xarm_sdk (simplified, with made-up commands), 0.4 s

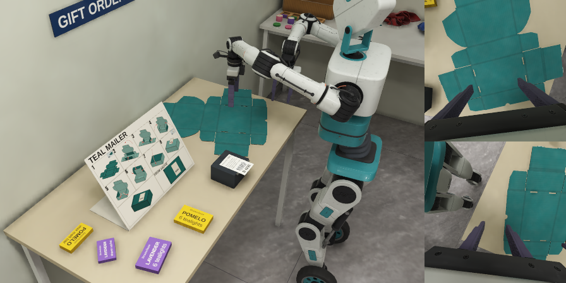R 345 -64 129, 5 0 -100, 97 22 5, 60. L 545 27 141, -1 0 -100, 21 -98 0, 128. Base. Camera -18 1540 1135, 32 -72 -62, -91 -41 0
right.set_servo_cartesian([344.5, -63.8, 128.7, 177.3, 0.4, 102.6])
right.set_gripper_position(397)
left.set_servo_cartesian([544.6, 26.6, 141.1, -179.9, 0.3, 12.4])
left.set_gripper_position(850)
base.move(0.0, 0.0, 0.0)

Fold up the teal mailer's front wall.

right.set_servo_cartesian([354.5, -40.1, 85.8, 176.8, 0.0, 89.9])
left.set_servo_cartesian([582.5, 42.8, 54.4, -180.0, 0.1, 17.1])
